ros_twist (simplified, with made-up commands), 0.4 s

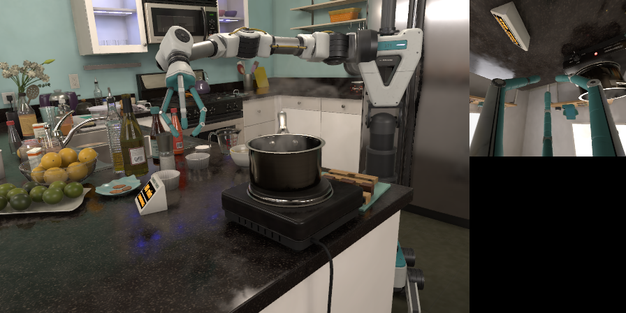R 747 -575 203, 60 27 -75, -2 94 33, 39, tips 0 -26 199, 22 13 199, -22 13 199. Base. Camera 1526 -219 371, -92 -27 -28, -27 96 -5

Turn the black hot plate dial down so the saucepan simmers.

twist: {linear: {x: -0.003, y: 0.017, z: -0.024}, angular: {x: 0.06, y: -0.03, z: 0.02}}
gripper: {position: 0.039}
thumb: {thumb_x: 0.000, thumb_y: 0.000, thumb_z: 0.000}
index: {index_x: 0.000, index_y: 0.000, index_z: 0.000}
middle: {middle_x: 0.000, middle_y: 0.000, middle_z: 0.000}
cmd_vel: {linear: {x: 0.000, y: 0.000}, angular: {z: 0.000}}
